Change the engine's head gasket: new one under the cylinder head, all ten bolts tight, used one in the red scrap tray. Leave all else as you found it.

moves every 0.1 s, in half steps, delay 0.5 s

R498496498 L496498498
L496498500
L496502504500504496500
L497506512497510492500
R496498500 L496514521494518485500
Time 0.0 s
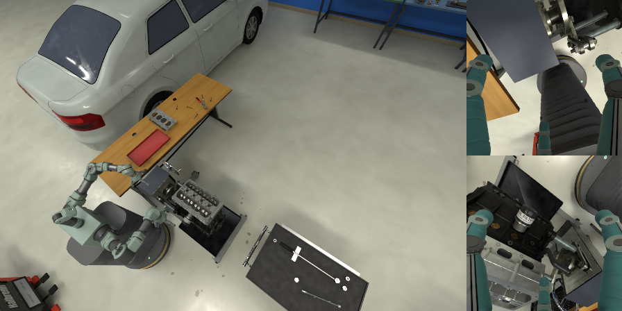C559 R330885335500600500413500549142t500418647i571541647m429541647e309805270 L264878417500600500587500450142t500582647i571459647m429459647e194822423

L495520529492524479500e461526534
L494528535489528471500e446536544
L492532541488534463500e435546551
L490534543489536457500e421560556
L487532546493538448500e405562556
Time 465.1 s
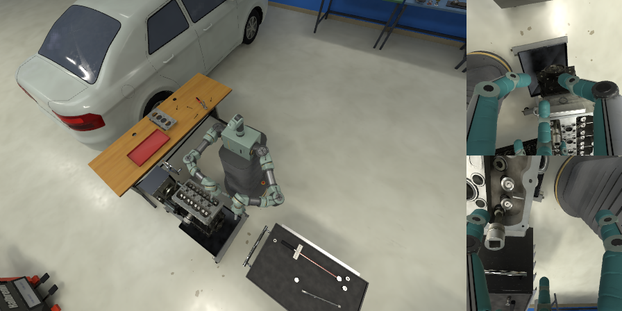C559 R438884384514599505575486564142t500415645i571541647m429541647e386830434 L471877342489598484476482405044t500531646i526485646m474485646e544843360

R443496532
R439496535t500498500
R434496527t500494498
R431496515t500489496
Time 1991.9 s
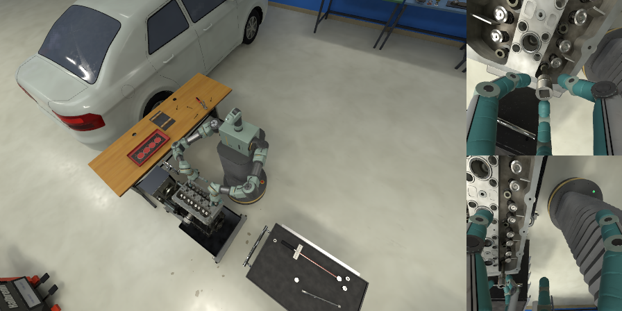C559 R389873415514599506575485565142t500418647i571541647m429541646e353835473 L427889369490598486466510594043t500530646i526485647m475485646e498807365

Li490506500
Lt500497500i498501499m502501499
Lt500496499i494504498m506503498
Lt500492497i489506495m510506495
Lt500488495i485509493m515509493
Lm512507494
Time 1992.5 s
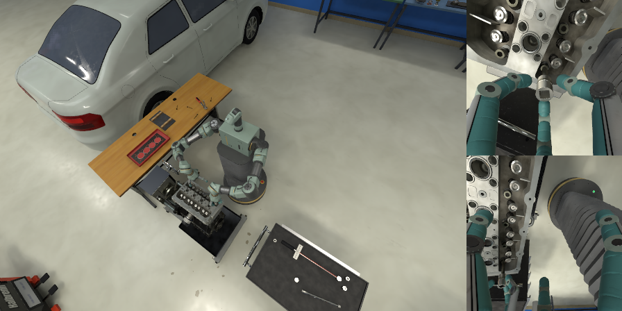C559 R389873415514599506575485565142t500418647i571541647m429541646e353835473 L427889369490598486466510594036t500526646i523487647m477487647e499807365

Lt500494497i492505496m507504497
hold
hold
hold
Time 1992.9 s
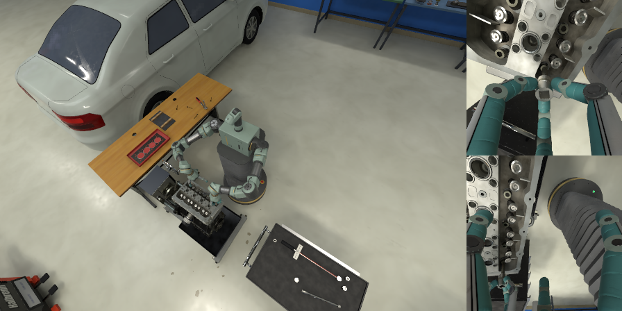C559 R389873415514599506575485565142t500418647i571541647m429541646e353835473 L427889369490598486466510594020t500519646i516491646m485492645e499807365

hold
L504496502
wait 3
L502498504500506500500
L502498504495542494500
L502498504493584489500
L502498502488616483500
L502498502486626481500
L500498502486628481500t500495498i494510495m509499497
L500498504486630481500i495513495m509497497
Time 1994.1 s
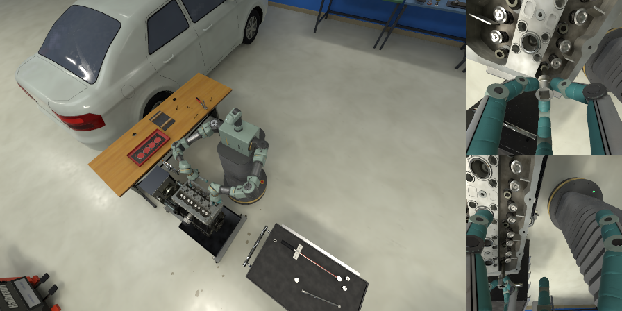C559 R389873415514599506575485565142t500418647i571541647m429541646e352835473 L427889369490598486472511595019t500519645i515491645m486493645e499807365

L500498504488630481500t500494498i496515495m508499497
L501498508488630481500t500492497i496517495m507501497
L503498508488630481500t500490496i497520494m507503496
L505498506486628481500m508505495
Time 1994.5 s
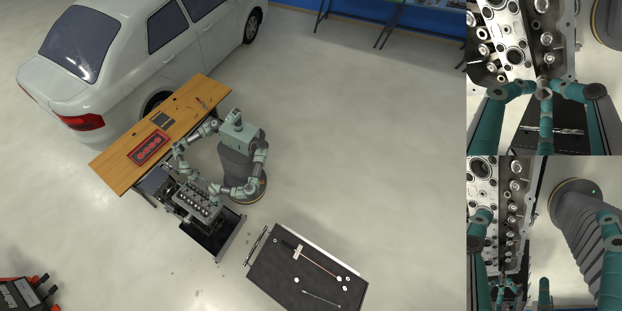C559 R389873415514599506575485565142t500418647i571541647m429541646e353835473 L427889369490598486533517593019t500518645i513487645m485495645e500810364

L504498504486630481500t500489495m511504495
L505498506486630481500i495519493m511501496
L504498504486630481500t500491496i491514493m515500494
L504498502486630481500
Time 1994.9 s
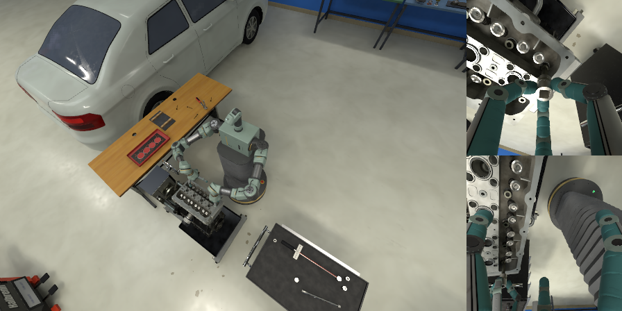C559 R389873415514599506575485565142t500418647i571541647m429541646e353835473 L427889369490599486589515542018t500519646i512489645m487492645e500814364

L502498502486630481500t500496498i490501496
L501498506488630481500t500497499i489494498m517503492
L499498508488628481500t500498499i487493497m518502492
L499498510488620483500m517499493
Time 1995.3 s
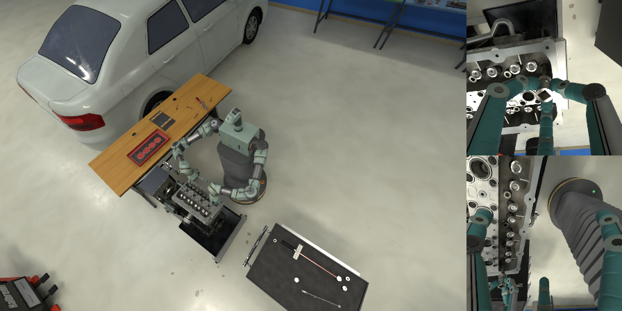C559 R389873416514599506575485565142t500418647i571541647m429541646e352835473 L427889369490598486594505467018t500516645i517497645m483494645e501818363

Li487496496
L501498512498530496500t500499500i487499495m519494493e496520502
L501498512502498500500i486502494m519491493e494514503
Lt500501500e494512503
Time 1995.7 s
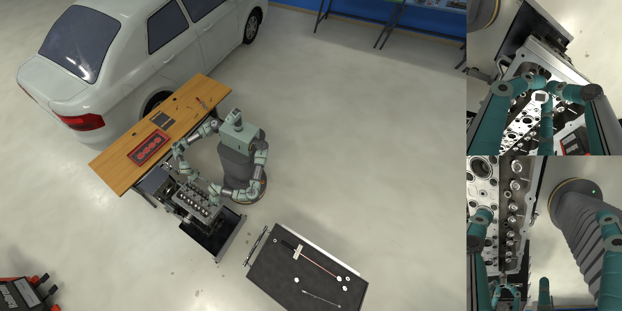C559 R389873415514599506575485565142t500418647i571541647m429541646e353835473 L427889368490598486544491411014t500512643i515501643m483497645e502822363

hold
Li487501494
Lt500496498i488502495m514498495
Li489503495m513500495
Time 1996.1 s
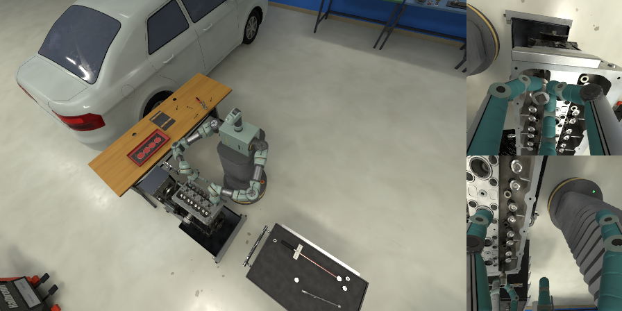C559 R389873415514599506575485565142t500418647i571541647m429541646e352835473 L427889368490598485504485401013t500512643i514496644m483501644e502825363

Lt500501500i494500497m508497497
Lt500510503i504494501m499491501
Lt500515504i511490503m492486503
Lt500514503i511489503m491485503
Lt500508501i508491502m493488502
Li503496501m497494501
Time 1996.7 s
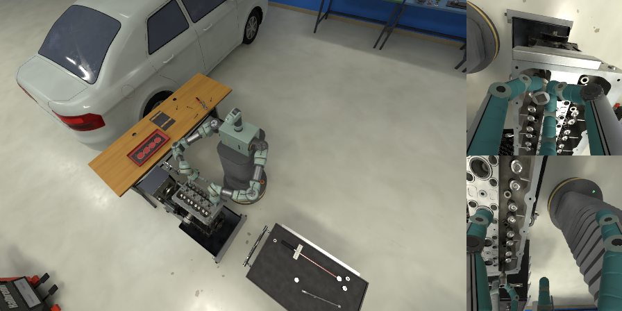C559 R389873415514599506575485565142t500418647i571541647m429541646e352835473 L427889368490598485506486401014t500512643i514498644m483502644e502826363

Lm500497500
Lm501500500
Li499500500
hold
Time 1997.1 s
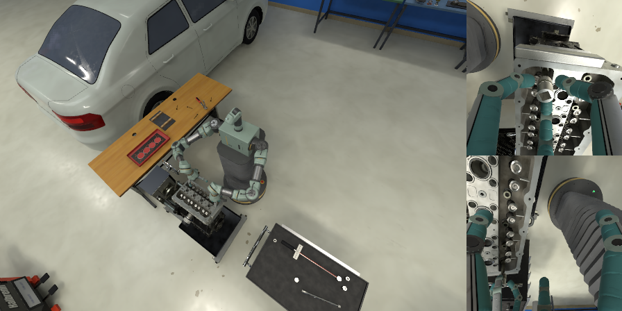C559 R389873416514599506575485565142t500418647i571541647m429541646e352835473 L427889370490599486506487401038t500527647i524488646m476489646e502826363

hold
hold
hold
L502498502498512500500
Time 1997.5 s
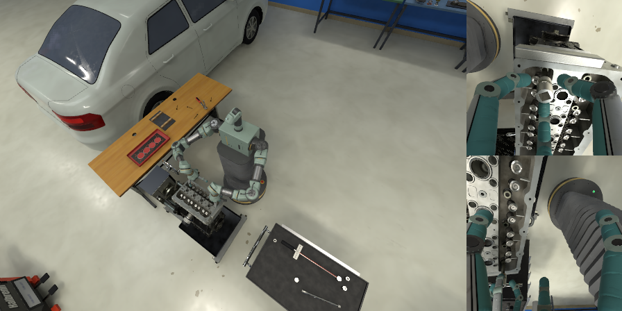C559 R389873415514599506575485565142t500418647i571541647m429541646e353835473 L427889370490599486506487401042t500529647i525485647m475486647e502826363

L500498502498522498500
L500498502496532496500
L500496502495534494500
L500498502495534494500
L498498502498532496500
L500498502498522498500
hold
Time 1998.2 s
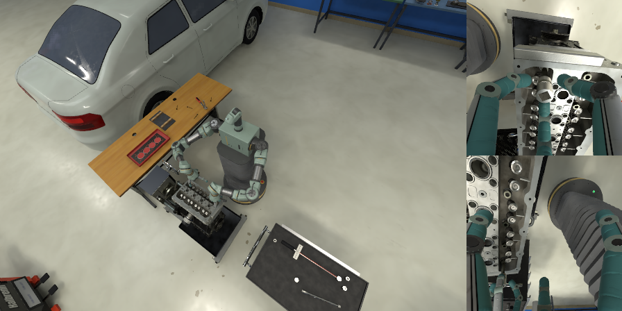C559 R389873415514599506575485565142t500418647i571541647m429541646e353835473 L427889370490598486500486401042t500529647i525485647m475486647e502827363

hold
L502498502
L502498502500500500500
Lt500496500i496502500m504502500
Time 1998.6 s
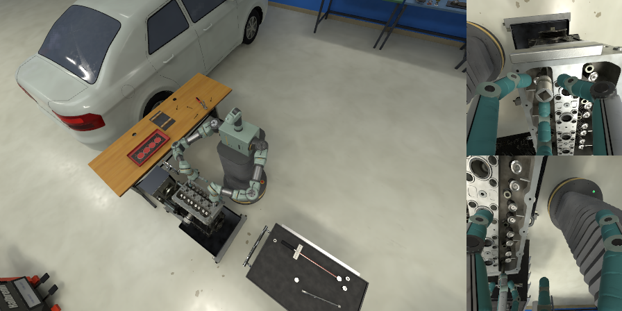C559 R389873415514599506575485565142t500418647i571541647m429541646e353835473 L427889370490598486480484403042t500529647i525485647m475486647e502828364

Lt500488500i489506500m511506500
Lt500491500i492505500m508504500
Lt500491497i488507495m512507495
Lt500497500i497502500m503502500
Lt500493497i490506495m509505496
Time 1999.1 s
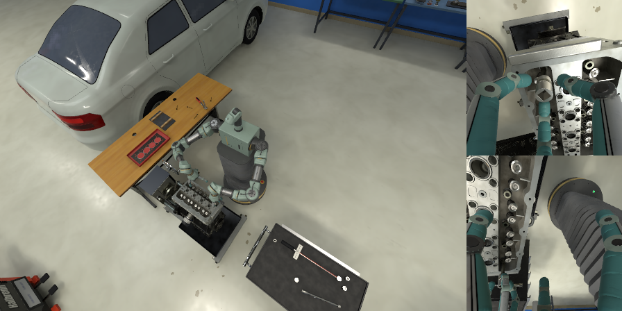C559 R389873415514599506575485565142t500418647i571541647m429541646e353835473 L426889370489598486475483405042t500529647i525486647m475486647e502828364

Lt500486494i482510490m517509491
Lt500482491i477513485m522512486
Lt500484492i480512487m519511488
Lt500486493i482511489m517510489
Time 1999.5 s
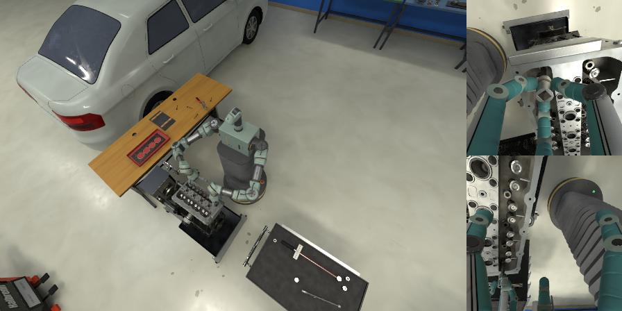C559 R389873415514599506575485565142t500418647i571541647m429541646e353835473 L426889370489598486475484405021t500519646i516491646m485491646e502828364

Lt500487493i483511490m516510490
Lt500488494i484510491m515509491
hold
Li485510491
R498496496
R478490466
R461484438
R464484439 L502496502
L502494502
L504486504
L505476508
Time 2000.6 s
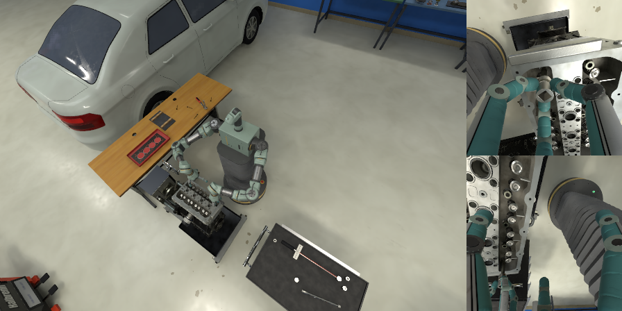C559 R389873415514599506575485565142t500418647i571541647m429541646e353835473 L426889370489598486475484405018t500517646i515491646m486492646e502828364

L507458509
L507446509
L509436509t500487494i483510491
L504438504t500485492i481511488m517511489
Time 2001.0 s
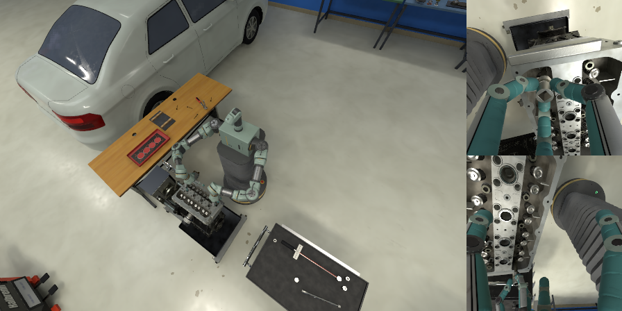C559 R383871406515599506575485565142t500418647i571541647m429541646e355833467 L426889369489598486475484404018t500517646i515491646m486492646e502828364

L483448474t500483491i479512487m519512487
L457462438
L439470412i479513486m520512487
L436478408m520513487
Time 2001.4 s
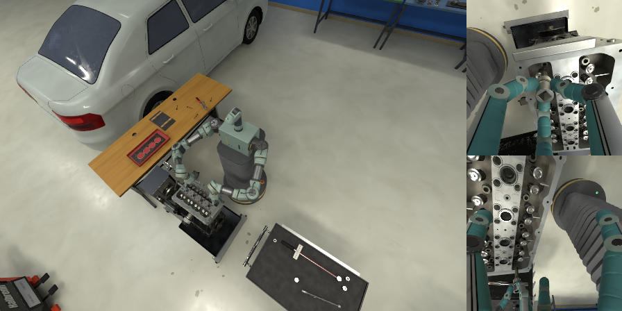C559 R383871406514599506575485565142t500418647i571541647m429541646e355833468 L427882371489598486475483405018t500517646i515492646m486492646e502824363

L457488434t500483491
L479498468
hold
L502498502
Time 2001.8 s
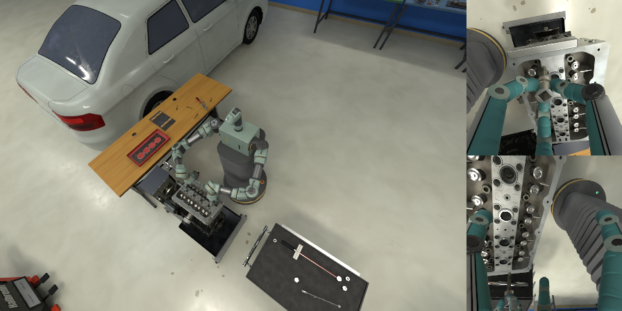C559 R384871406514599506575485565142t500418647i571541647m429541646e355833468 L423874365489598486475484404017t500517646i515491646m486492645e501818363

hold
hold
hold
hold
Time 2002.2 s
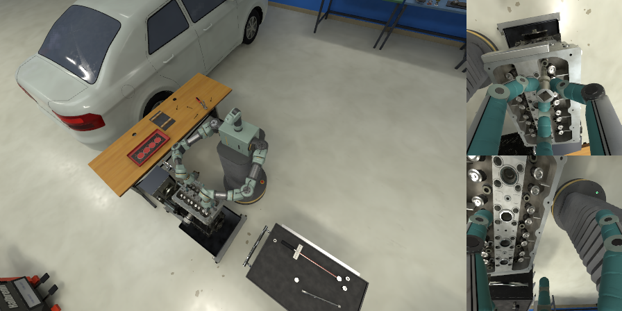C559 R383871406514599506575485565142t500418647i571541647m429541646e355833468 L416873354490599486475484404017t500517646i515492646m486492645e493818366

hold
R504498500
hold
hold
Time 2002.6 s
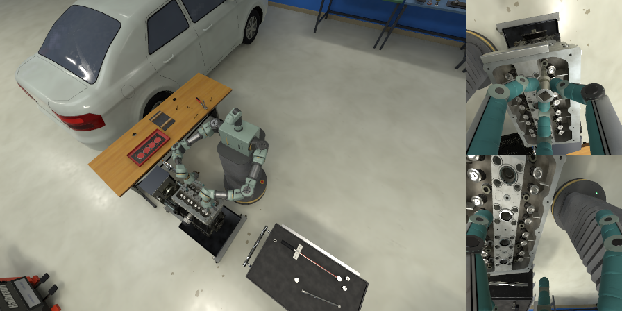C559 R383871406514599506575485565142t500418647i571541647m429541646e355833468 L416873354489598486475484405017t500517646i515492646m486492645e493819366

hold
L502504500498506498500
L500510500496510496500
L500516500496514496500
L500518500496514496500
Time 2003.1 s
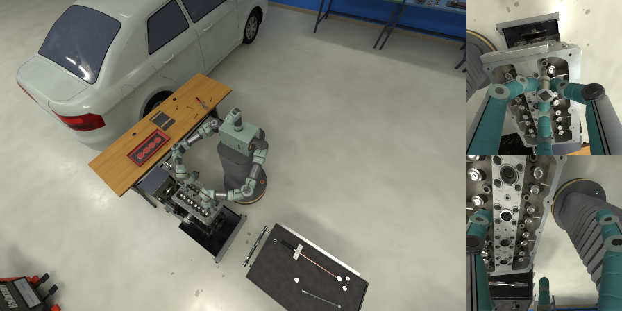C559 R384871406514599506575485565142t500418647i571541647m429541646e355833467 L416873354489598486475484405017t500517646i515492646m486492645e493819366

L502516498496510498500
L502512500
L502506500
hold
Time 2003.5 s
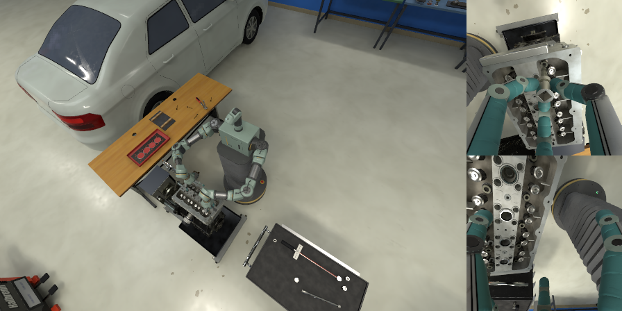C559 R384871406514599506575485565142t500418647i571541647m429541646e355833467 L416874354490598485472483406017t500517646i515492646m486492645e492819366

hold
hold
L502498502502500502500
L502498502502500504500
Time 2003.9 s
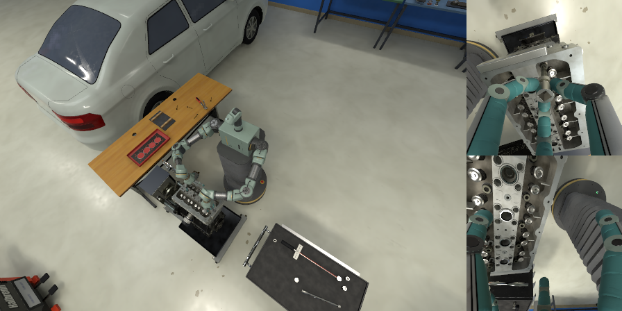C559 R384871406514599506575485565142t500418647i571541647m429541646e355833467 L415877353490598483466481408017t500517646i515492646m486492645e492822366

L502500502
L502502502
L502502502500504500500
L502502502500508500500
L502500502500512500500
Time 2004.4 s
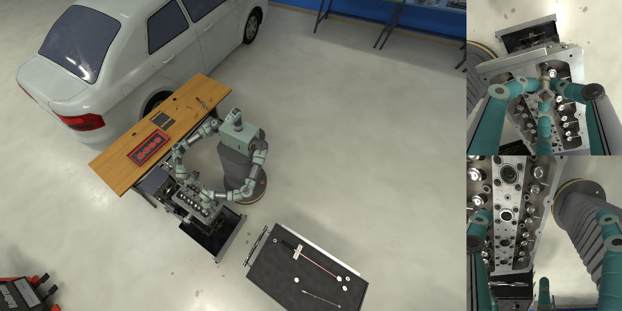C559 R384871406514599506575485565142t500418647i571541647m429541646e355833467 L415878353490598484466481408017t500517646i515492646m486492645e492822366

L502500504498514498500
L502498502498520498500
L502498502496526496500
L502498502496532496500
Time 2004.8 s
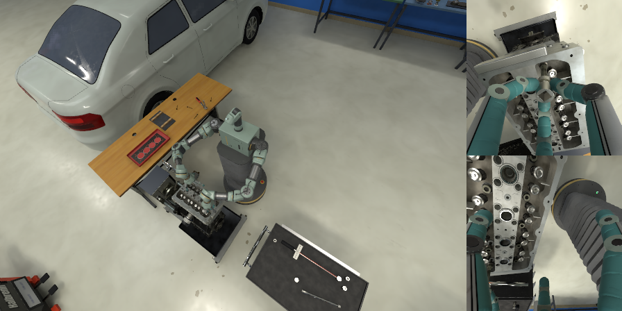C559 R384871406514599506575485565142t500418647i571541647m429541646e355833467 L415879353489598485466482408017t500517646i515492646m486492645e493823366

L504498502495534494500
L502496502497534494500
L504496500497534494500
L502496502498534496500
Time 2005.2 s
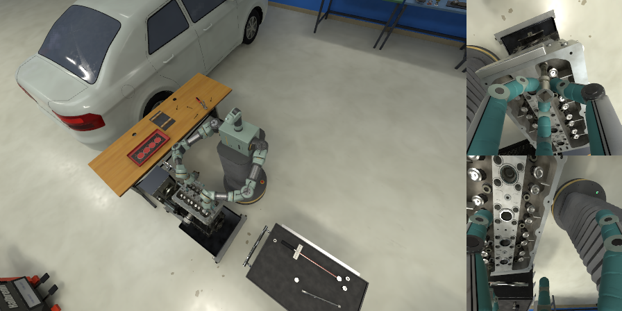C559 R384871406514599506575485565142t500418647i571541647m429541646e355833467 L415879353488598485457481412017t500517646i515492646m486492645e493824366

L502498502496534496500
L502498502496532496500
L504498502496530496500
L502498502498526496500
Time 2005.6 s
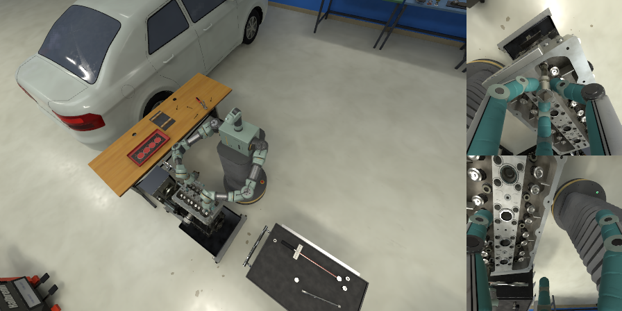C559 R384871406514599506575485565142t500418647i571541647m429541646e355833467 L415879353489598485437481424017t500517646i515492646m486492645e493826366

L502500502498520498500
L500500502498512498500t500482490i480514487m520513486
hold
hold
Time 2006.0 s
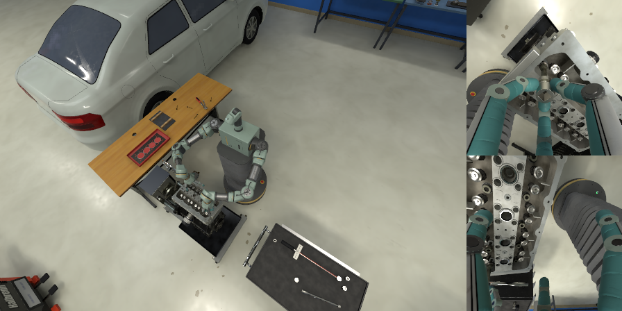C559 R384871406514599506575485565142t500418647i571541647m429541646e355833467 L415880353488598485423481439017t500517646i514492646m486492645e493827366

hold
L502498502500502500500t500486493i484510490m516511490
L502500502500504500500t500495498i494504497m506504497
L502502502t500501500i501500500m499500500
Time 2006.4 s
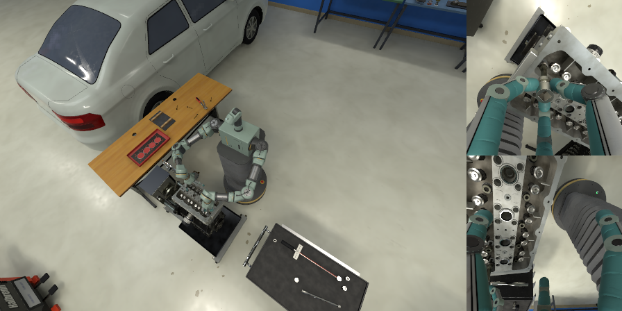C559 R384871406514599506575485565142t500418647i571541647m429541646e355833467 L415880353488598485418482446017t500517646i515492646m486492645e493828366

Lt500502500i502499500m498499500
Lt500503500i503499500m498499500
Lt500504500i503498500m497498500
Lt500510500i509495500m491494500
L504492502
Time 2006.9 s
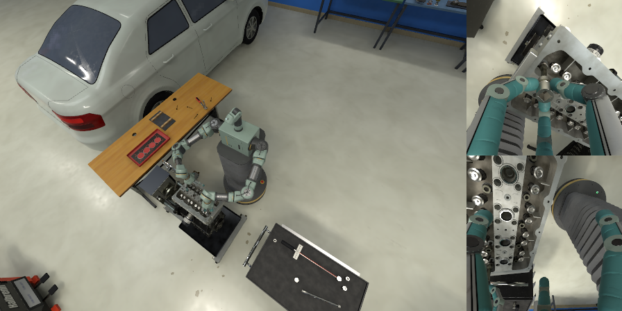C559 R384871406514599506575485565142t500418647i571541647m429541646e355833467 L415880353488598486417482447019t500518646i515491646m485492646e493828366

L507468505
R508496497 L515444507500498500500m496498501
R534500478 L535446490502486502500
R566504455 L561468469504474504500
